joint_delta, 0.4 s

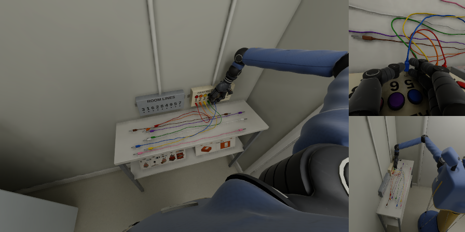R joints 94 73 -109 90 -66 16 24, 708 -605 124, 7 29 -95, 9 95 30, 7, tips 0 -16 175, 15 14 177, -15 14 177. Torso joints 839. Base. Head -22 48. Camera 128 -40 793, 62 -25 -75, -37 -93 0

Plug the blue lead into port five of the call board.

R500496502494500500498493t500504499i500496499m500496499 B500500500
